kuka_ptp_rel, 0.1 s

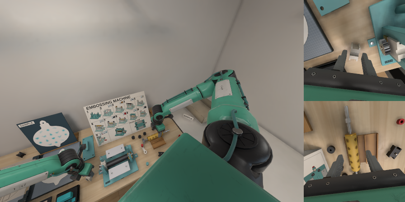R joints 78 73 -117 119 66 -60 -21, 403 -386 72, 0 0 -100, -96 27 0, 57. L joints 87 20 -126 102 -103 54 38, 490 76 49, 0 -1 -100, -75 -66 0, 37. Torso joints 771. Base. Camera 116 -60 750, 54 -52 -66, -69 -73 0

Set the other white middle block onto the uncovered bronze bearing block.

L: PTP_REL {A1 -0.53, A2 -0.21, A3 -0.08, A4 -0.57, A5 -0.29, A6 -0.22, A7 -0.06}
